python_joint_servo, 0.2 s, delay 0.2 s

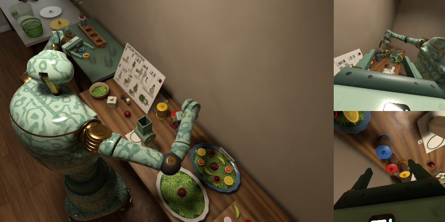R joints 74 68 -63 97 -119 98 -59, 500 -368 214, 17 24 -96, -83 56 -1, 100. L joints 18 52 19 131 153 -75 -14, 348 207 448, 17 -99 -2, -99 -17 0, 78. Torso joints 344. Base. Camera -138 -737 1275, 48 36 -80, 66 -75 5
right.servo_j([1.293, 1.194, -1.102, 1.701, -2.078, 1.707, -1.035])
right.gripper.move(0.100)
left.servo_j([0.312, 0.906, 0.334, 2.280, 2.677, -1.316, -0.246])
left.gripper.move(0.078)
torso.move(0.344)
base.move(0.000, 0.000, 0.000)

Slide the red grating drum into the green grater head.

right.servo_j([1.291, 1.196, -1.102, 1.700, -2.076, 1.705, -1.037])
left.servo_j([0.315, 0.906, 0.331, 2.282, 2.673, -1.312, -0.244])
base.move(0.009, 0.076, 0.057)
